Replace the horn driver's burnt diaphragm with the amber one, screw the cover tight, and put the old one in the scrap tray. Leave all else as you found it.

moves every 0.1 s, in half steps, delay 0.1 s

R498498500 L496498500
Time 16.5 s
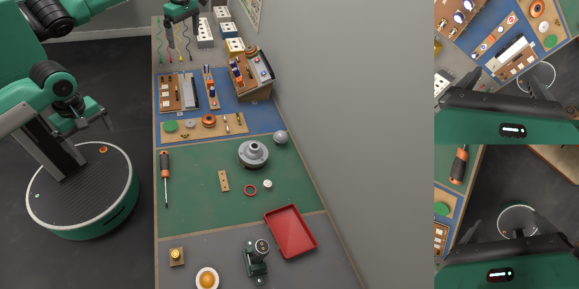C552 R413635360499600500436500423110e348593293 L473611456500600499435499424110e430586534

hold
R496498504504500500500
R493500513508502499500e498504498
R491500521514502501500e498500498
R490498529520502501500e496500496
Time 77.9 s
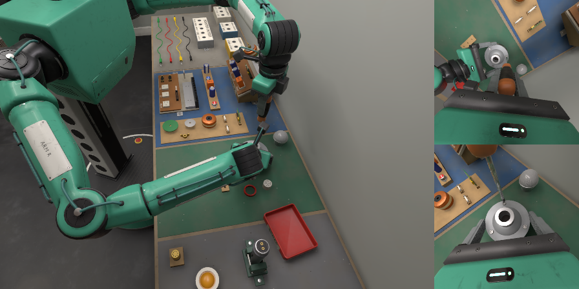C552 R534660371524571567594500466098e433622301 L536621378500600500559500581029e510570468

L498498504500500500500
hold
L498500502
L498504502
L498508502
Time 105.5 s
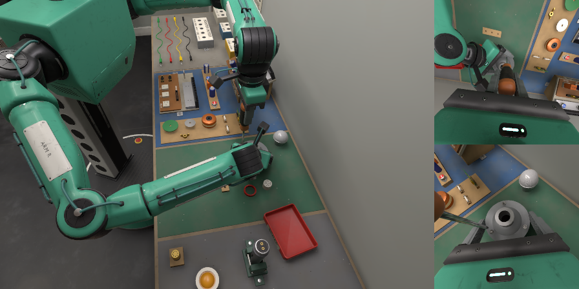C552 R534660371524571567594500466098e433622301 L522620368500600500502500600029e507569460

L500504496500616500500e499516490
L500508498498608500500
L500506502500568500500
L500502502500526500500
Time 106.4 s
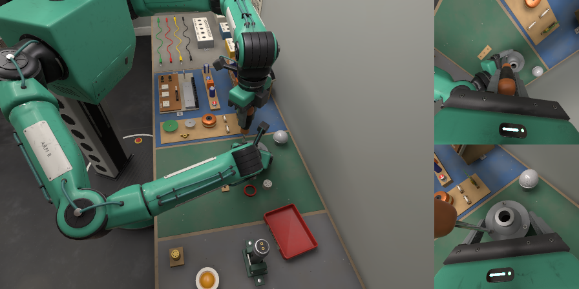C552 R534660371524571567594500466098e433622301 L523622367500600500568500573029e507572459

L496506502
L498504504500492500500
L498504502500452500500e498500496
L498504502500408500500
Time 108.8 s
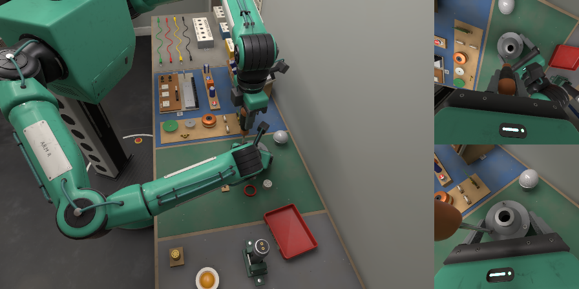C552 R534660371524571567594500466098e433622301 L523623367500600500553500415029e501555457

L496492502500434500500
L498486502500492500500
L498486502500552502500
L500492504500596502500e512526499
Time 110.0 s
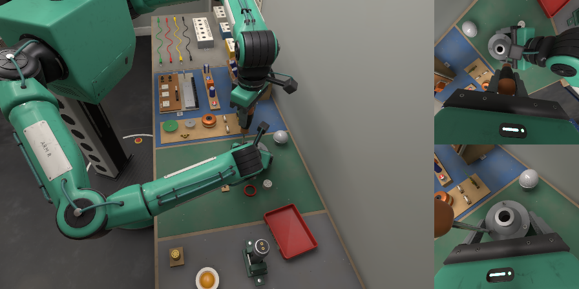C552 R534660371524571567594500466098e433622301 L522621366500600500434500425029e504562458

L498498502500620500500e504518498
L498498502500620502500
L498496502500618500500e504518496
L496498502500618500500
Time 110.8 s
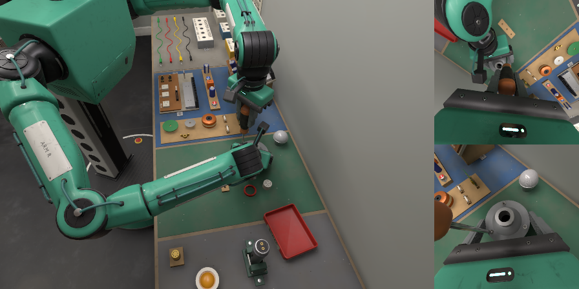C552 R534660371524571567594500466098e433622301 L522621366500600500439500579029e506568459

L498498502500620500500
L498498502500620502500e501516492
L498496504500620502500
L498498504500612500500e500506498
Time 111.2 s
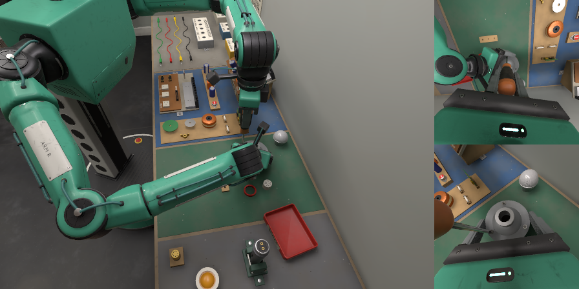C552 R534660371524571567594500466098e433622301 L522621366500600500522500598029e507571459

L498498504500570500500
L498496502500526500500
hold
hold
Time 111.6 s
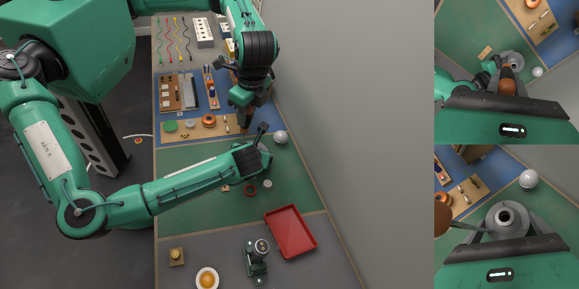C552 R534660371524571567594500466098e433622301 L522621367500600500569500573029e507572459

L498504504
L498508504
L500508502
L498506502500492500500
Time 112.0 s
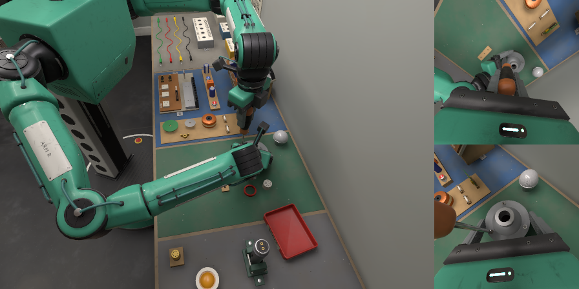C552 R534660371524571567594500466098e433622301 L522622367500600500568500573029e507572459

L498504502500452500500
L498502502500408500500e498498496
L498502502500384500500
L496502502500378500500e498496494
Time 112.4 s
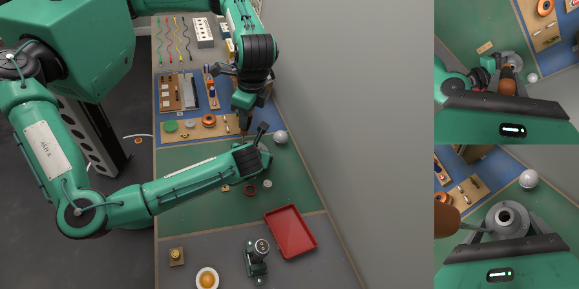C552 R534660371524571567594500466098e433622301 L522623367500600500540500591029e507572459

L498502502500378500500
L498502502500378500500e496494496
L498502502500378500500
L498502502500378500500e496492494
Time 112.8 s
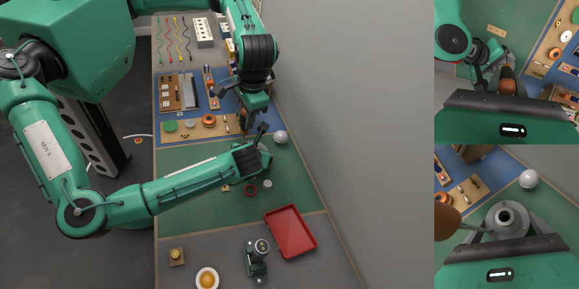C552 R534660371524571567594500466098e433622301 L523623366500600500445500584029e507569459

L498502502500378500500
L498502502500378498500e494488498
L498502504500378498500
L498502504498378500500e496486496
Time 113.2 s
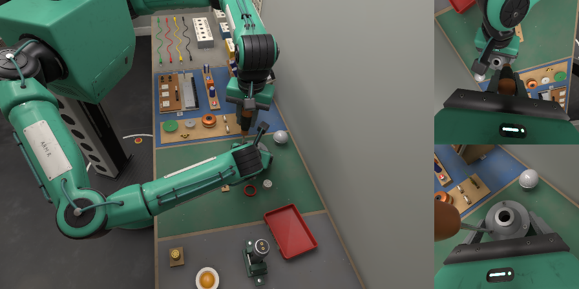C552 R534660371524571567594500466098e433622301 L523623366500600500402500521029e506567458

L498502504498378500500
L498502502500378500500
L498502502500378500500e493490492
L498502502500378500500
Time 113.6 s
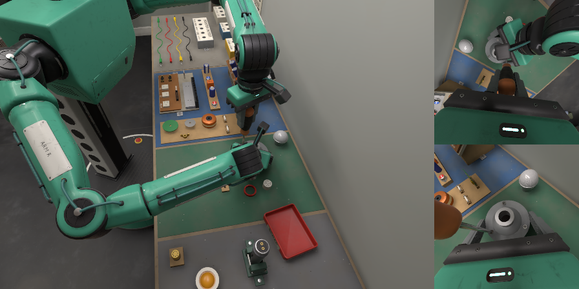C552 R534660371524571567594500466098e433622301 L523623367500600500422500437029e505564458

L496502504500378498500e494486494
L496502502500378498500
L496502502500378500500e491486493
L498502502500380500500
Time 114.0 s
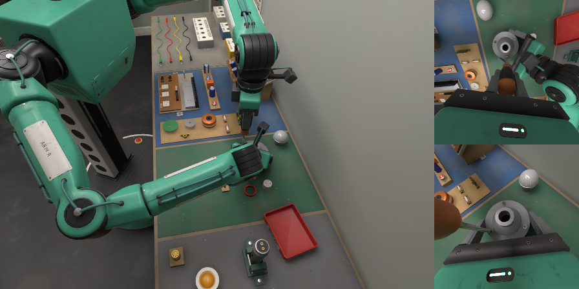C552 R534660371524571567594500466098e433622301 L523623367500600500500500400029e504560458

L496502502500380500500e489484493
L496500504498388500500
L496494504500434500500
L498486502500490500500
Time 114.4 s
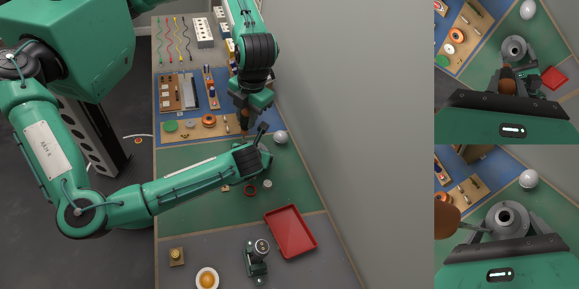C552 R534660371524571567594500466098e433622301 L523623367500600500576500435029e502555457

L498486502500552500500e502506496
L498492504500596500500e506516500
L498498504500616502500e510526497
L498498502500618502500
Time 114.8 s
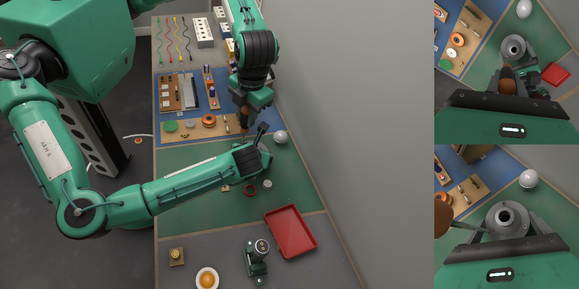C552 R534660371524571567594500466098e433622301 L522621367500600500555500417029e502556458

L500496502500618500500e508524497
L498498502500620500500
L498498502500620502500e506522496
L498498502500618502500
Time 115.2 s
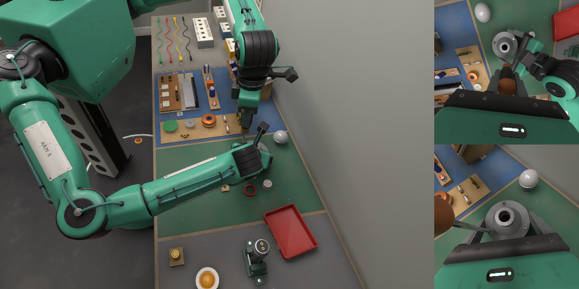C552 R534660371524571567594500466098e433622301 L523621367500600500472500404029e504561458

L498496502500618500500e506522496
L498498502500620500500e504520496
L498498502500620500500
L498498502500620500500e504518496
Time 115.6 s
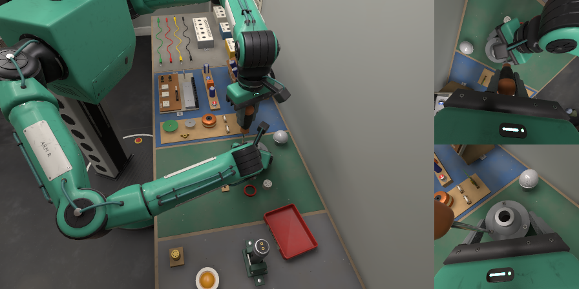C552 R534660371524571567594500466098e433622301 L523621366500600500408500460029e505564458

L498498502500620500500
L496498502500620500500e504518494
L498498504500620500500
L498498504500620500500e502510496
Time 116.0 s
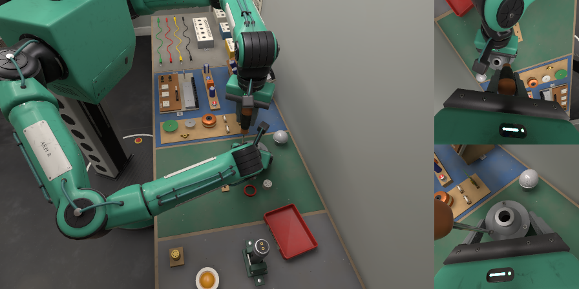C552 R534660371524571567594500466098e433622301 L522621366500600500411500545029e506568459

L498498504500620502500
L496496502500620502500
L498498502500618500500e502516496
L498498504500618500500
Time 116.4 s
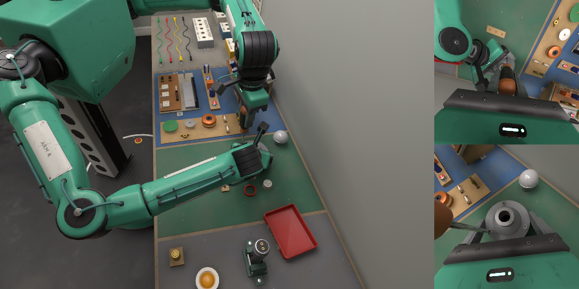C552 R534660371524571567594500466098e433622301 L522621366500600500479500598029e507570459

L498498504500620500500e502512494
L498498504500612500500
L498496502500572500500
hold
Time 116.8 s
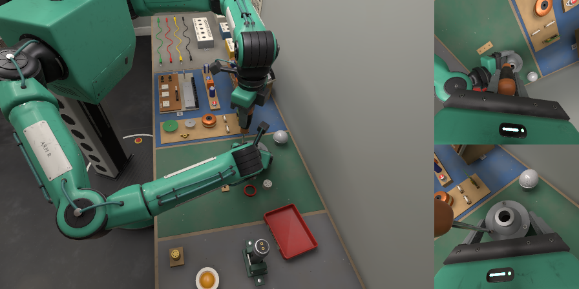C552 R534660371524571567594500466098e433622301 L522621367500600500559500580029e507572459

L498498502
hold
hold
L498502504
L498506504
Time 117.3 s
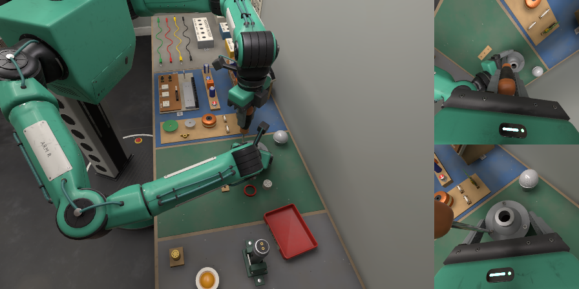C552 R534660371524571567594500466098e433622301 L522621366500600500568500573029e507573459

L498508504e500502498
L498506502500494500500
L498504502500452500500
L498502502500406500500e497500492
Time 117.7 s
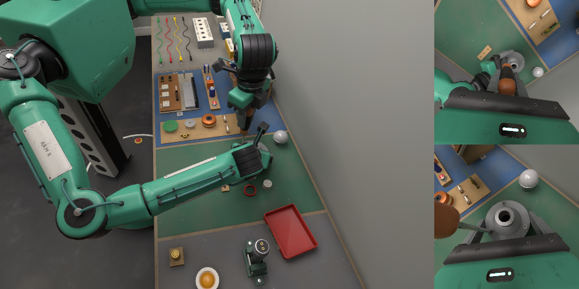C552 R534660371524571567594500466098e433622301 L522623367500600500567500574029e508573459

L498502502500384500500
L498502502500378500500e496492496
L498502502500378500500
L498502502500378500500e496492494
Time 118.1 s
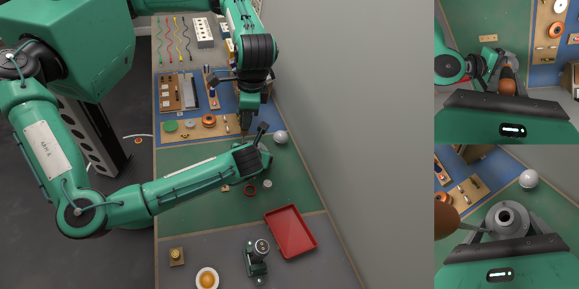C552 R534660371524571567594500466098e433622301 L522623367500600500497500600029e507571459

L498502502500378500500
L498502502500378500500e496492494
L498502502500378500500
L498502502500378500500e496492494
